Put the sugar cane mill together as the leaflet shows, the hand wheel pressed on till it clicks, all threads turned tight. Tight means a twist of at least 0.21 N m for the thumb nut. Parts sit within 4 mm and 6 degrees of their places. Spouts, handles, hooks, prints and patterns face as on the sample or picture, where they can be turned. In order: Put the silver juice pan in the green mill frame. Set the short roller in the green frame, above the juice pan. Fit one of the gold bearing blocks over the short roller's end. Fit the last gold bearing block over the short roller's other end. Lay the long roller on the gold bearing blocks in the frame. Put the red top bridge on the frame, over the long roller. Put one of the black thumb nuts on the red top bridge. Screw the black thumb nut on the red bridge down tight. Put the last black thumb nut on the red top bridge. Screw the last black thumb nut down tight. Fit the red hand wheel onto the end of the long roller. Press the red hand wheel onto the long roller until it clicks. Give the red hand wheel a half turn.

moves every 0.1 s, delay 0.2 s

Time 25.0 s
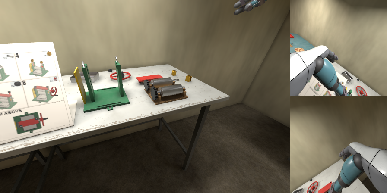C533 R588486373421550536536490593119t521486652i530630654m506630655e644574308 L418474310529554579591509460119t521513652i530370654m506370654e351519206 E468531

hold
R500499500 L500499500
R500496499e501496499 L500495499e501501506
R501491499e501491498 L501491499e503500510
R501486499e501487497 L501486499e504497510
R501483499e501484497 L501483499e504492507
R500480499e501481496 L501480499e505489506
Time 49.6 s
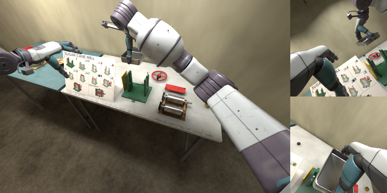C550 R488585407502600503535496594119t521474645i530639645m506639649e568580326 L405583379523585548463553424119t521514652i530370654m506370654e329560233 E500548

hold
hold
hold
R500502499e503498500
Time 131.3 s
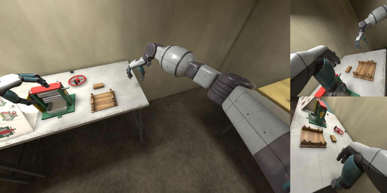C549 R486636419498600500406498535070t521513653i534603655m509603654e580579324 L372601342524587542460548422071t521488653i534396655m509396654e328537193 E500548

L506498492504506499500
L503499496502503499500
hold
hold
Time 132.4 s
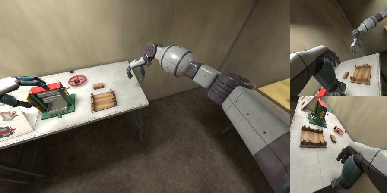C549 R486636419498600500406498535070t521513653i534603655m509603654e581579324 L375600339529585545454553429071t521488653i534396655m509396654e329542189 E500548

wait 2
B502503503
B506507508
B510511514
L497502502 B513515518
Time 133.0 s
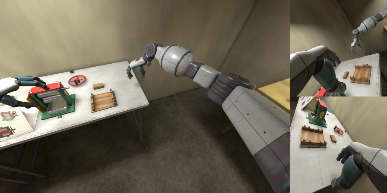C549 R486636419498600501406498535070t521513653i534603655m509603654e580579324 L375600339529585545454553429071t521488653i534396655m509396654e329542189 E500548

B515519523
B518523527
B521527532
B524530535
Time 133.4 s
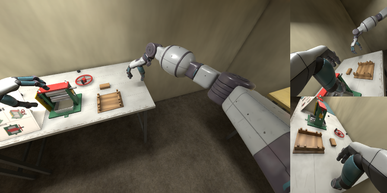C550 R486636419498600500406498535070t521513653i534603655m509603654e578579326 L375600339529585545454553429071t521488653i534396655m509396654e328542188 E500548

B526533539
B528536542
B530538545
B531540546
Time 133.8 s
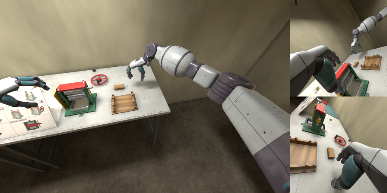C549 R486636419498600501406498535070t521513653i534603655m509603654e580579325 L375600339529585545454553429071t521488653i534396655m509396654e329542189 E500548

B532542548
B533543550
B534543551
B534543551
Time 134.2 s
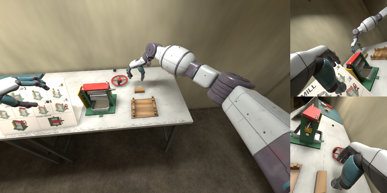C550 R486636419498600500406498535070t521513653i534603655m509603654e580579324 L375600339529585545454553429071t521488653i534396655m509396654e329542189 E500548

B533543550
B532543549
B532541548
B531540546
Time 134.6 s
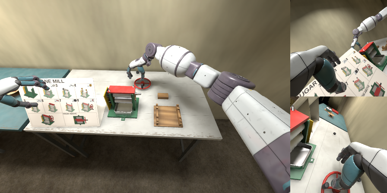C550 R486636419498600500406499535070t521513653i534603655m509603654e576579327 L375600339529585545454553429071t521488653i534396655m509396654e327542187 E500548

B529538544
B527535541
B526532538
B524529535
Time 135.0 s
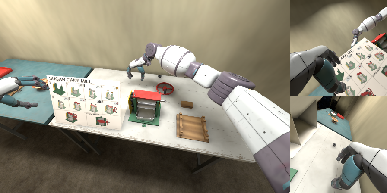C550 R486636419499600500406499535070t521513653i534603655m509603654e577579326 L375600339529585545454553429071t521488653i534396655m509396654e328542188 E500548

B521526531
B517522526
B514518522
B512514517
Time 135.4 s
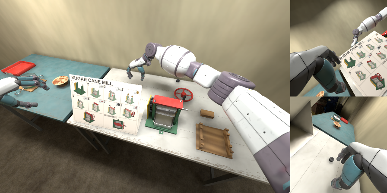C550 R486636419499600500406499535070t521513653i534603655m509603654e581579324 L375600339529585545454553429071t521488653i534396655m509396654e329542189 E500548

B509510512
B505506507
hold
hold
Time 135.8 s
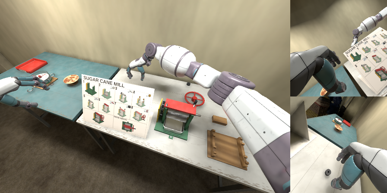C549 R486636419499600500406499535070t521513653i534603655m509603654e581579324 L375600339529585545454553429071t521488653i534396655m509396654e329542189 E500548

hold
hold
hold
hold
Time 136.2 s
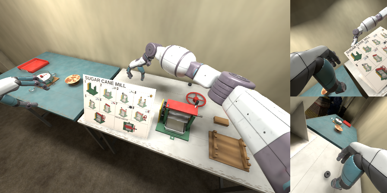C549 R486636419498600501406498535070t521513653i534603655m509603654e580579325 L375600339529585545454553429071t521488653i534396655m509396654e329542189 E500548

hold
hold
hold
R500504499t500504500i500498500m500497500
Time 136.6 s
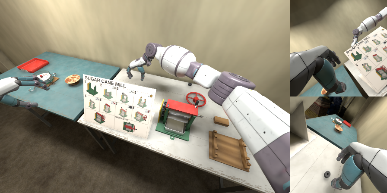C550 R486636419498600500406498535070t521513653i534603655m509603654e581579324 L375600339529585545454553429071t521488653i534396655m509396654e329542189 E500548

R499509499t500507500i500495500m500495500
R498518498m500495500
R497524497i500495500m500495500
R496530496t500504500i500495500m500495500
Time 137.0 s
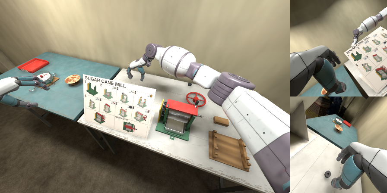C549 R486638419498600500406498535064t521516653i533601655m509601654e580580324 L375600339529585545454553429071t521488653i534396655m509396654e329542189 E500548

R496529497i500495500m500495500
R497527497t500503500i500494500m500495500
R498523498t500504500i500494500m500495500
R499519499t500504500i500494500m500495500e497506498
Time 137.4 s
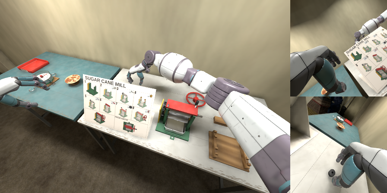C549 R485648418498600500406498535053t521521653i533594655m509594654e578586323 L375600339529585545454553429071t521488653i534396655m509396654e329542189 E500548

R500517500t500504500i500494500m500495500
R500513500t500504500i500494500m500495500
R499510500t500504500i500494500m500495500
R500506500t500505500i500494500m500495500
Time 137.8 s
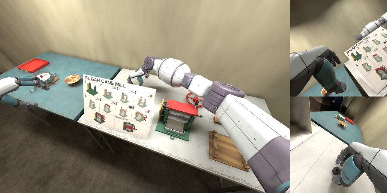C549 R484657417498600500406498535041t521526653i533586655m509587654e576589322 L375600339529585545454553429071t521488653i534396655m509396654e329542189 E500548

Rt500505500i500494500m500495500
Rt500505500i500494500m500495500
Rt500505500i500494500m500495500
Rt500505500i500494500m500495500
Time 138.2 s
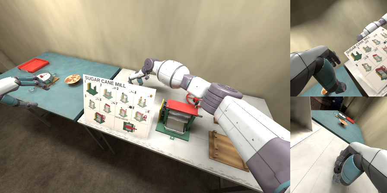C549 R484659417498600500406498535028t522531653i533579655m509581655e575590321 L375600339529585545454553429071t521488653i534396655m509396654e329542189 E500548

Rt500500499i500499499m500495500
R500500500m500495500
Rt501508498i499494498m500498499
Rt501520496i499489498m500495497
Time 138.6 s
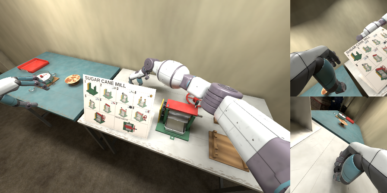C549 R484659417498600500406498535023t521532653i534576655m509576655e575590321 L375600339529585545454553429071t521488653i534396655m509396654e329542189 E500548

R500497500t502522495i498488497m500494496
R500493500t502523494i498487496m499492496
R500484499m499491496
R501473496
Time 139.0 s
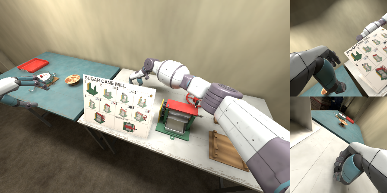C549 R484659417498600500406498535020t521535653i534575655m509575654e576590321 L375600339529585545454553429071t521488653i534396655m509396654e329542189 E500548

R503463489500498500500
R505456479500495500500e528482500
R507454471500493500500t503523493i497486495m500491496e532481498
R508451467500492500500t503526492i497485494m500489495e532481497
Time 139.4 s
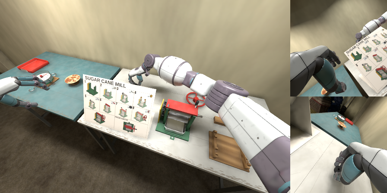C550 R485647414499600501406498533019t521535653i535575655m509575654e583585321 L375600339529585545454553429071t521488653i534396655m509396654e329542189 E500548

R508452466499491501500t504529491i497483494m499488495e530482496
R508452465498491501500t504530490
R508452466499492500500
R508452466499492500500i496483494
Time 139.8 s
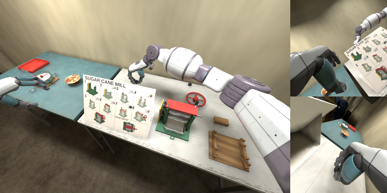C549 R487628402498600502403498523019t521535653i535574655m509575654e596577320 L375600339529585545454553429071t521488653i534396655m509396654e329542189 E500548

R508451466499491500500m500487494
R508452465498491500500e518479497
R508451466499491500500e517477497
R508452466499492500500e516478497
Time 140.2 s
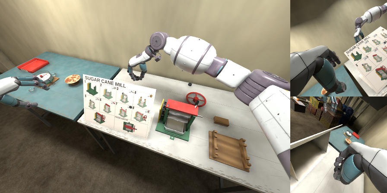C549 R490611389498600502401498513017t522537653i535573655m508575654e603572318 L375600339529585545454553429071t521488653i534396655m509396654e329542189 E500548

R509455464499491500500
R513459460498491500500
R518467457498490500500
R523479453499490500500e526492485
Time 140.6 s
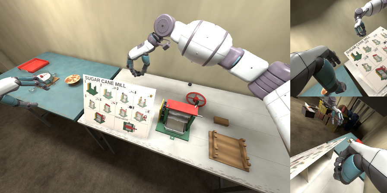C549 R494591373498600501400498500017t522537653i535574655m508575654e612563316 L375600339529585545454553429071t521488653i534396655m509396654e329542189 E500548

R524492455499491500500
R523501461499493500500
R518507472498495500500
R512507482498496500500
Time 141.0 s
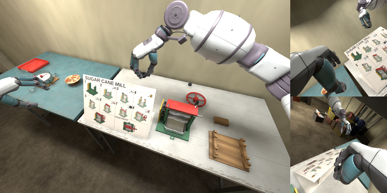C549 R502583356498600501401498488017t522537653i535574655m508575654e623562309 L375600339529585545454553429071t521488653i534396655m509396654e329542189 E500548

R506504491
Rt500522494i496486495m500491496
Rt500519494i496487495
hold
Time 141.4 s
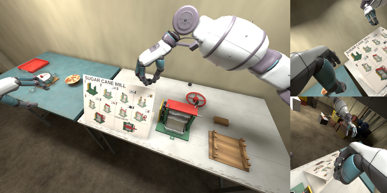C549 R506585349498600500401498483017t522537653i535574655m508575654e626563306 L375600339529585545454553429071t521488653i534396655m509396654e329542189 E500548

hold
Rm500492497 B499498500
B497493500
B494485499
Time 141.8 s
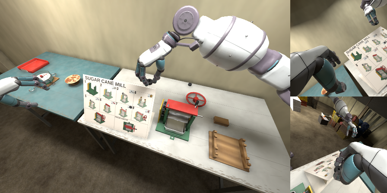C549 R506585349498600499401498483018t522536653i534574655m508575654e626563306 L375600339529585545454553429071t521488653i534396655m509396654e329542189 E500548

B491476499
B488470499
B486467499
B486466498
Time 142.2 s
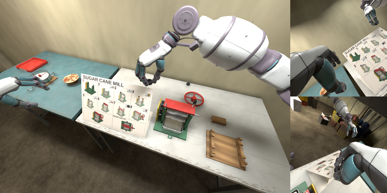C550 R507585349498600499401498483018t522536653i534574655m508575654e627563305 L375601339529585545454553429071t521488653i534396655m509396654e330542189 E500548

B487468498
R498501500 B489472499
B491478500
B494486500
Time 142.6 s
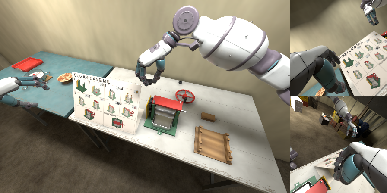C549 R506585349498600500401498483018t522536653i534574655m508575654e626563306 L375600339529585545454553429071t521488653i534396655m509396654e328542189 E500548

hold
R497500501500500499500
hold
hold
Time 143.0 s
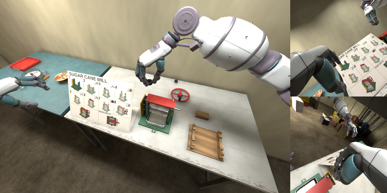C549 R506585349497600500401497483018t522536653i534574655m508575654e625564306 L375600339529585545454553429071t521488653i534396655m509396654e328542189 E500548

hold
hold
Rt499520495m501492497
hold
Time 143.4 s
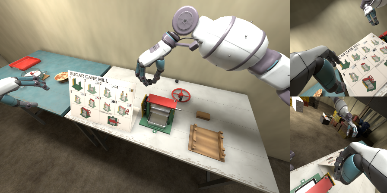C550 R506586349498600499401498483018t522536653i534574655m508575654e626563306 L375600339529585545454553429071t521488653i534396655m509396654e329542189 E500548

hold
hold
hold
R501503500
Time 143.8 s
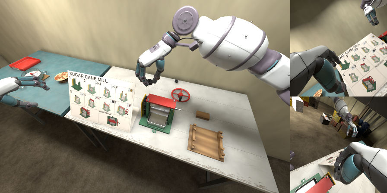C549 R506586349498600499401498483018t520535653i534573655m509575654e626563306 L375600339529585545454553429071t521488653i534396655m509396654e329542189 E500548

R500508500
R500517500
R499524500
R500532500t501521494
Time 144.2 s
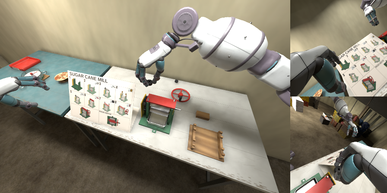C549 R506587349498600499401498483018t520535653i534573655m509575654e626564306 L375600339529585545454553429071t521488653i534396655m509396654e329542189 E500548

R500536500
R500534501e502513494
R500528500
R500519500t502522493m500491496
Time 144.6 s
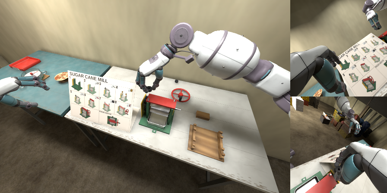C549 R506601349499600499401498483018t521536653i534573655m509575654e627571303 L375600339529585545454553429071t521488653i534396655m509396654e329542189 E500548

R500513500t502524493i497486495m500490496
R499506500
hold
hold
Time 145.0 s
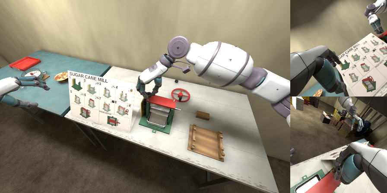C549 R506608349499600499401498483018t521536653i534573655m509575654e627574302 L375600339529585545454553429071t521488653i534396655m509396654e329542189 E500548

hold
R500502500499500500500
R500504499498500500500
R499507499498500500500
R499508499
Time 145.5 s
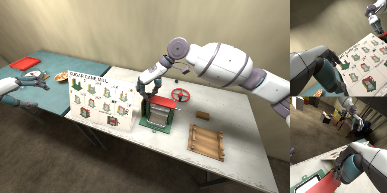C549 R506609349499600499401498483018t521536653i534573655m509575654e627574302 L375600339529585545454553429071t521488653i534396655m509396654e329542189 E500548

R500508500499500500500
R500508500
R500506500
R500505500500502500500
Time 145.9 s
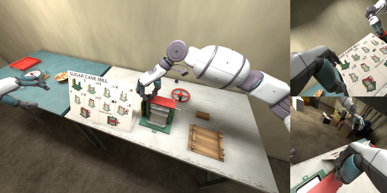C549 R506612349498600497401498483018t521536653i534573655m509575654e626576302 L375600339529585545454553429071t521488653i534396655m509396654e329542189 E500548

R500502500500510500500
R500502500500520500500t503526491i496485494m499489495
R500501500500531500500t503529490i496483494m499488495e519494486
R500501500500538500500e518498484
